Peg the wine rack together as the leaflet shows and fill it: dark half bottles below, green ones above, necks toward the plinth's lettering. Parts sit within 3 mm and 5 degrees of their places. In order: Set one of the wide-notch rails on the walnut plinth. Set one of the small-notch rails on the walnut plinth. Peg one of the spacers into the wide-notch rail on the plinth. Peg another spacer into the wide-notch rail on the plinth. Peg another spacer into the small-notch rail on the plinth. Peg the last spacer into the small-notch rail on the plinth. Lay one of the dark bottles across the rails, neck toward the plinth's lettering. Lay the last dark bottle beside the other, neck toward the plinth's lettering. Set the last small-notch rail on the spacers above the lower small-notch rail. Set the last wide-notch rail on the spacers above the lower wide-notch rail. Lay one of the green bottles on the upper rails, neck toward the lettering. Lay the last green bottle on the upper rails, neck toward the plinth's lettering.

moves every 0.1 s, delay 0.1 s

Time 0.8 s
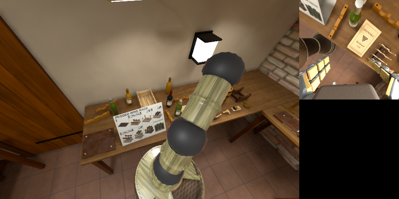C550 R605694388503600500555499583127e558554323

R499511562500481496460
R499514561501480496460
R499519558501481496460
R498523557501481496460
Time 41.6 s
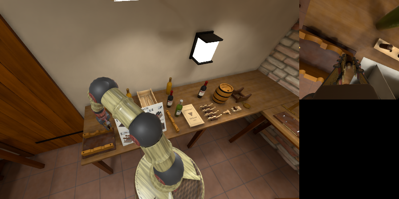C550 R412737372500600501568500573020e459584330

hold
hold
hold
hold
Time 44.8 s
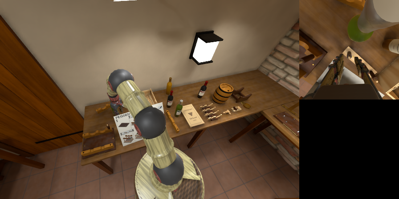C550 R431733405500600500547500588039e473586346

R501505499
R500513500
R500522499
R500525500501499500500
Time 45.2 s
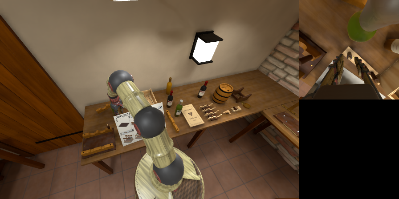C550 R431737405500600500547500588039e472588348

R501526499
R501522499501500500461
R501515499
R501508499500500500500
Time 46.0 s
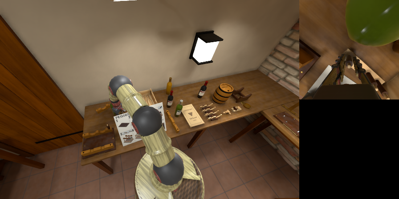C550 R432750405500600500546500589022e469598351

hold
hold
hold
hold
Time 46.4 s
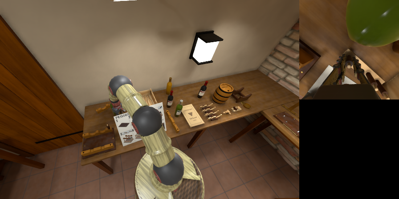C550 R431749405500600500546499589020e469598351

R501491499
R500482498
R499470497
R496464493
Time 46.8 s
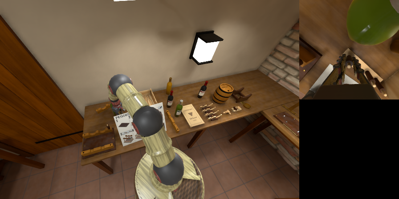C550 R432745405500600501546499589020e470596350

R488457486500498500500
R480455477500497500500
R469456470500495500500
R461461465499495499500
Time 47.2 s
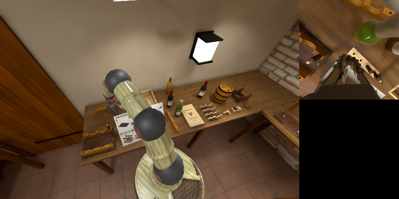C550 R425728398499600502544499590020e470584342

R453470464499494499500
R448477466499494500500
R445486467499494500500
R444492466499494500500
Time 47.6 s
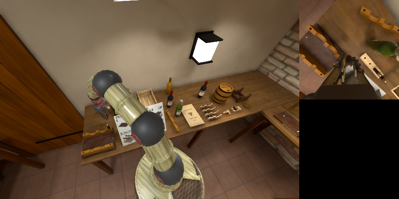C550 R406717385501600501536499593020e464577332

R444498465500494501500
R445501465500494501500
R448505464500494501500
R450507466499495501500
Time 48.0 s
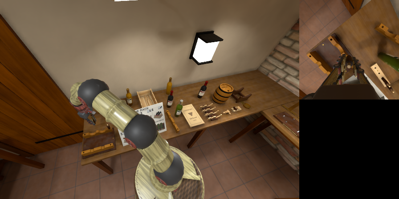C550 R383717370501600501528499596020e452581324

R457512469499496501500
R463516474500497501500
R475520481500498501500
R485521488
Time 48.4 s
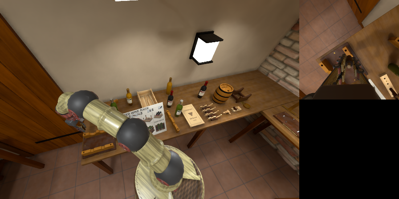C550 R365723358502600501522499597020e442590318

R494518495
R499513499
R502507500
hold
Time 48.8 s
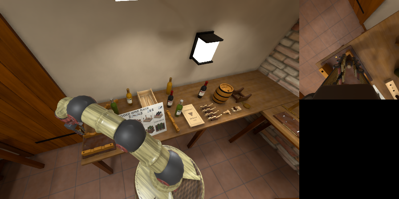C550 R362730356501600500522499598020e438597318

hold
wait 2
R502498501
hold
hold
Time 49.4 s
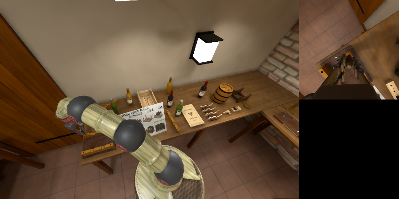C550 R362731356501600500522499598020e437598318

R502498500
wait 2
R502499500
R503501500500499501500
R503503500
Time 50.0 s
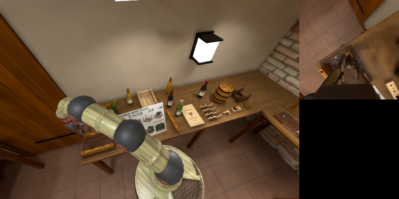C550 R362731356501600500522499598020e437598318

R502504500
R502504500
R502504500
R502504500
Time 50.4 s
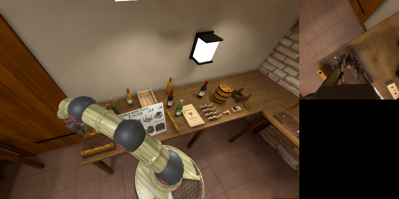C550 R363733356500600500521500598020e437599318

R502505500
R502505500
R502504500
R502504500
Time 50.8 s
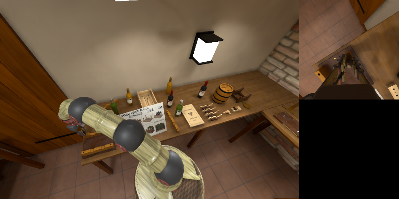C550 R363736356500600500521500598020e437600319

R502504500
R502503500
hold
hold
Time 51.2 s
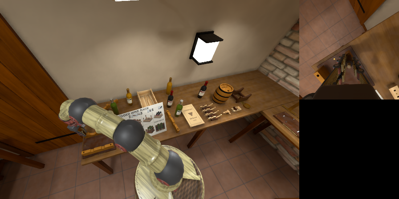C550 R362737356500600500521500598020e436602319

R502499500500500500516
hold
R502498500
hold
hold
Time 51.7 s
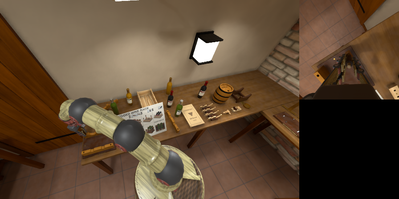C550 R363737356500600500521500598022e436602319

hold
hold
hold
R501490500
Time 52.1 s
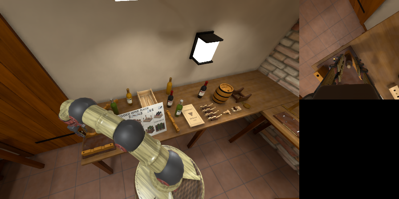C550 R363737356500600500521500598036e436602319

R501482500
R502470501
R506464501
R514459506
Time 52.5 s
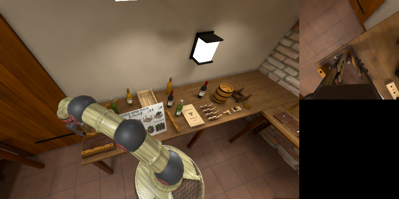C550 R363730356500600501521500598036e438597318

R526460511499500498500
R541468518499500497500
R552478524499500496500
R559488528499501495500
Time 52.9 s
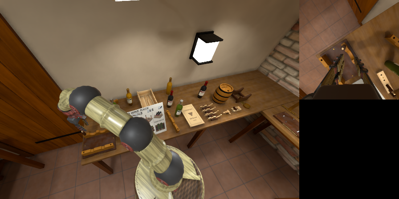C550 R375715362502600500521500598036e446585319

R560493531499501494503
R560498533498500494500
R559500534498500495500
R558501536499500495500
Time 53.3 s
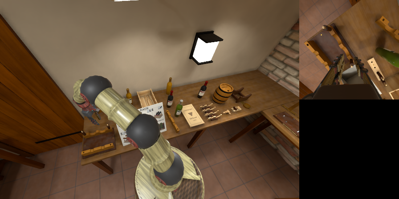C550 R398714374509600498522500598036e456578325

R557501537500500495500
R557502537500500494500
R557504537499500494500
R557505537499500494500
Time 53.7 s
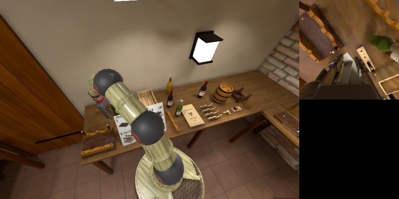C550 R421715389515599497522500598039e465577333

R557506536500500495500
R556507535500500495500
R554510532500500495500
R547514528500500496500
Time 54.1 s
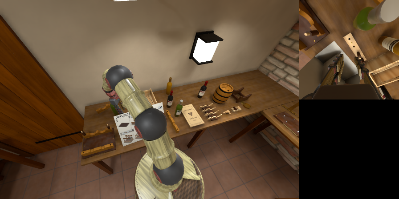C550 R443718404522598495522500598039e473579343

R538519522500500497500
R526523516
R515525509
R507521502501500499500
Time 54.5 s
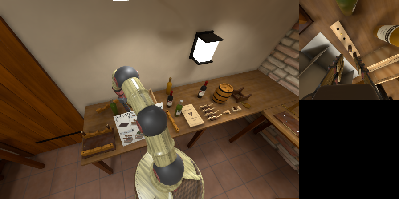C550 R457726413524597494522501598039e478585351

R502515499
R500506499
hold
hold
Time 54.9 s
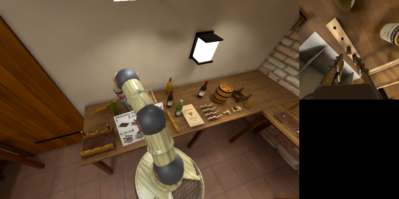C550 R458732413525597494522500598039e478590353

hold
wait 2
R499499498
R498499497
hold
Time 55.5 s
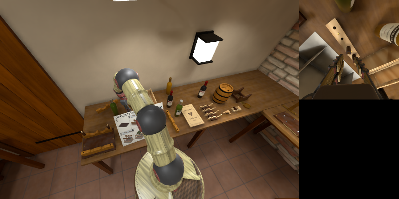C550 R458732413525597495522500598039e478590353

hold
hold
R501505499
R501512499
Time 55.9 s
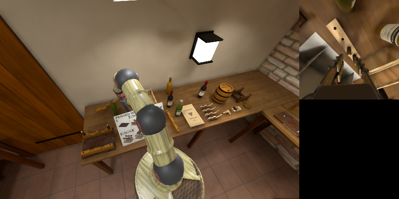C550 R458733413525597495522500598039e477590353

R501521498
R501525498
R501526498
R500522499500500501461
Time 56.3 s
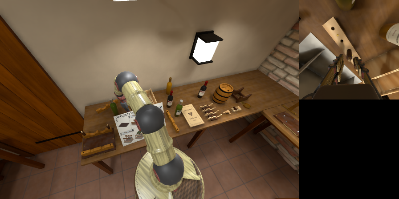C550 R458742413525597494522500598039e476596355

R500515498
R501509498
R500502499501500500500
hold
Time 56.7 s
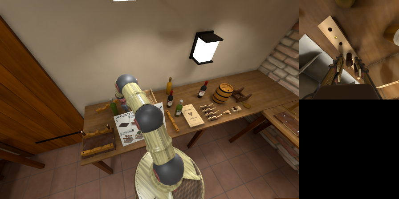C550 R458749413525597494522500598039e475601357

hold
hold
hold
hold
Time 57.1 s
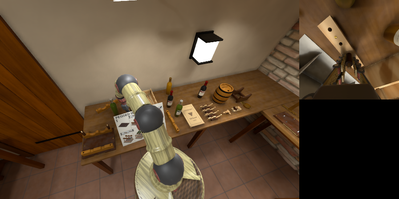C550 R458749413525597494522500598021e475602358

hold
R500490498
R500481498
R499470498
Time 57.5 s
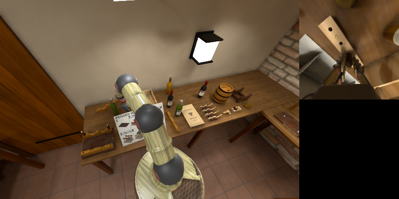C550 R458747412525597495522500598020e475601357

R497462496
R490453492500499500500
R483447487
R476444481500498499500
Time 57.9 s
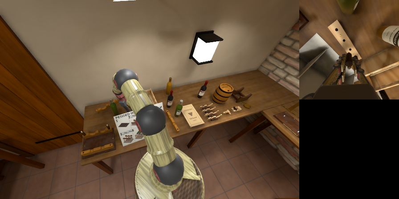C550 R455731411524597495521499598020e476590352

R471443477499496499500
R467444474499496500500
R466446472499496500500
R464449470499496500500
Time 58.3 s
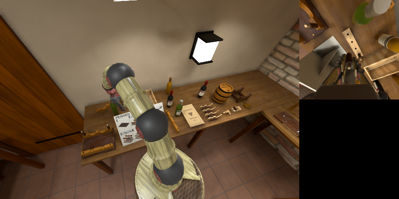C550 R444708402525597497517499599020e475575341

R463452467499496500500
R462457462499496500500
R463463458499496499500
R468477454499496499500
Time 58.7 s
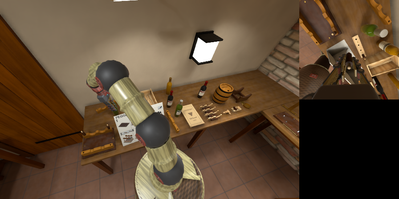C550 R428690388525597498510499599020e472565328

R475493451499497500500
R485513447499496501500
R494527446499496501500
R501537446500496500500
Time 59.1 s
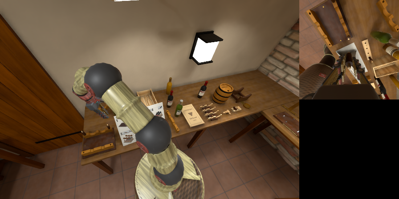C550 R419690368526597499504499600020e469560318

R505541448500496500500
R507544451499496500500
R508544454499496501500
R508542461499497501500
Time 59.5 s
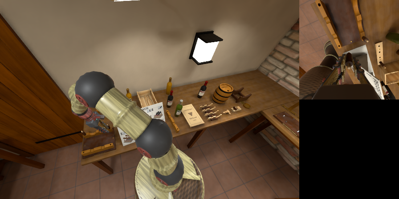C550 R420708347526596501499499600020e464563311

R507539469499498501500
R506534479
R504529487
R502522494
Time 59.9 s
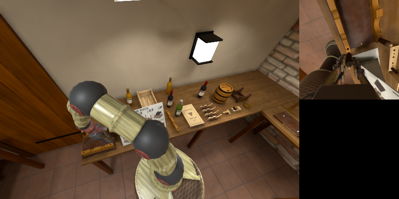C550 R423724336526596501496500600020e458570308

R502516497
R502507499
hold
hold
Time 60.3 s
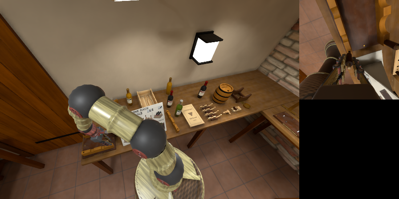C550 R423730334526597501496500600020e455574309

hold
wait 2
R502499501
R503498502
hold
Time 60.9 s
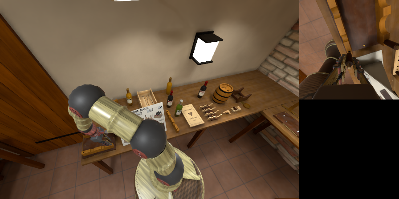C550 R423730334526597501496500600020e455574309

hold
R501499500
hold
hold
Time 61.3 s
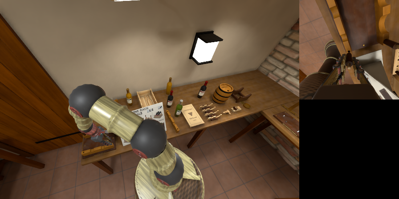C550 R423730335526597501496500600020e455574309

R502500500
R502501500
R502502500500499500500
R501503500
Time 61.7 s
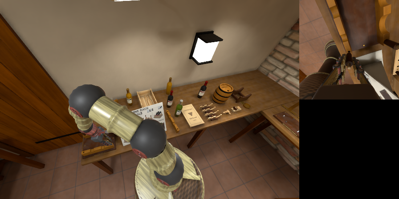C550 R423731335526597501496500600020e455574309

R501504500
R502504500
R502504500
R502504500
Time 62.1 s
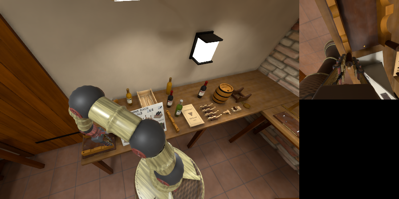C550 R423733335526597501495500600020e454576310

R501504500
R501505500
R501505500
R501504500
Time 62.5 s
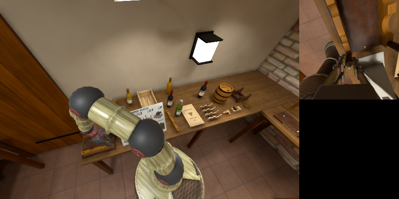C550 R423735335526597501495500600020e453578310

R501504500
R502503500
hold
hold
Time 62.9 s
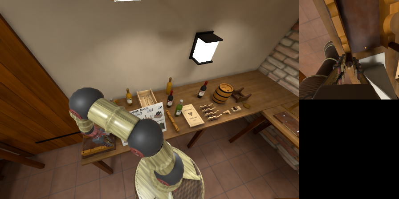C550 R423737335526597501495500600020e452579311

R502500500500500500516
R502499500
hold
hold
hold
